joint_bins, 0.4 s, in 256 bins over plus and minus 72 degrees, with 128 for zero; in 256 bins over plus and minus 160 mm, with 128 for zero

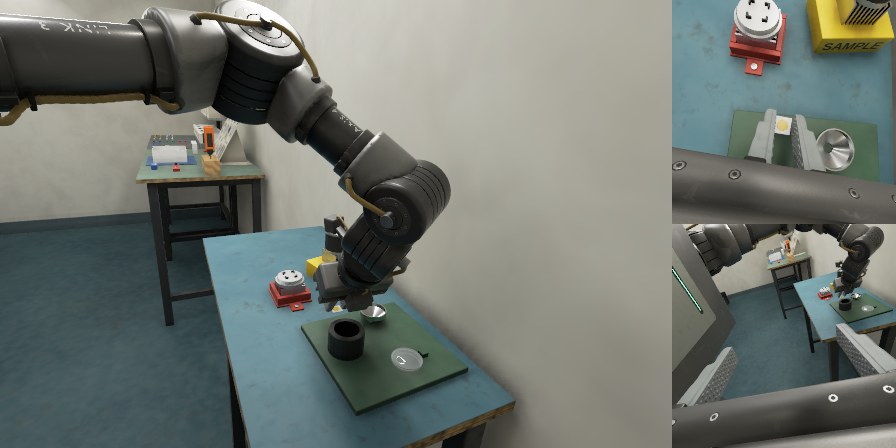R joints 53 49 -38 142 -44 17 -91, 331 -69 306, -15 96 -22, 99 15 -2, 110. L joints 101 38 -136 83 -81 -9 54, 517 547 51, -9 59 -80, 99 15 0, 19. Torso joints 699. Camera 385 27 391, 22 92 -34, 98 -21 5

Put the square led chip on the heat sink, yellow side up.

128 128 128 128 128 128 128 255 140 142 120 151 138 109 107 31 128
